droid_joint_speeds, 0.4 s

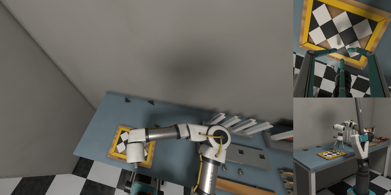R joints 124 12 -89 121 -76 80 30, 334 105 53, 5 11 -99, -19 -98 -12, 40, tips 0 -26 199, 23 13 200, -23 13 200. Torso joints 161. Base. Camera 279 13 861, 54 13 -83, 23 -97 0

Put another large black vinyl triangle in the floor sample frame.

[0.01, 0.01, 0.01, 0.00, 0.01, 0.01, -0.01, 0.77, 0.000, 0.000, 0.000, 0.000, 0.000, 0.000, 0.000, 0.000, 0.000, 0.000, 0.000, 0.000, 0.000]
